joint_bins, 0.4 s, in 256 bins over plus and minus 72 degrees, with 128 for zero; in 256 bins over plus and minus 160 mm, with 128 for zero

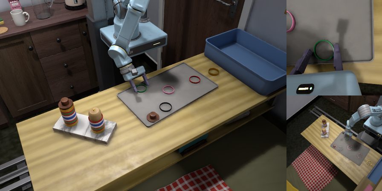R joints 6 50 -33 133 107 63 8, 480 -180 21, 59 10 -80, 16 -99 0, 63. Torso joints 541. Base. Camera 1245 -585 775, -64 37 -68, 51 86 -2

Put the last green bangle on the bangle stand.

128 128 128 128 128 128 128 183 128 128 128 128
